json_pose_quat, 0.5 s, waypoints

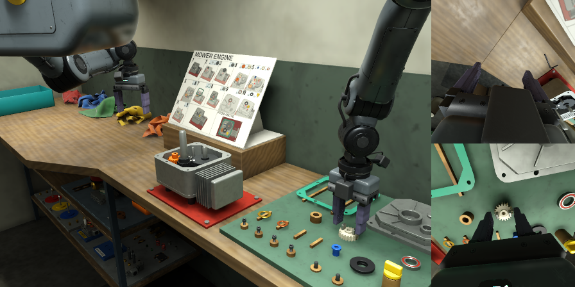R 280 -513 49, 1 0 -100, -50 -87 0, 46. L 590 229 193, 0 0 -100, 0 -100 0, 94. Base. Camera -513 -499 521, 88 34 -34, 34 -94 -4
{"right": {"position": [0.280, -0.513, 0.049], "rotation": [0.002, -0.966, 0.259, -0.002], "gripper": 0.046}, "left": {"position": [0.590, 0.229, 0.193], "rotation": [0.000, -1.000, 0.000, 0.000], "gripper": 0.094}, "base": [0.000, 0.000, 0.000]}

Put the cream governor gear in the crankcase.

{"right": {"position": [0.279, -0.513, 0.043]}}
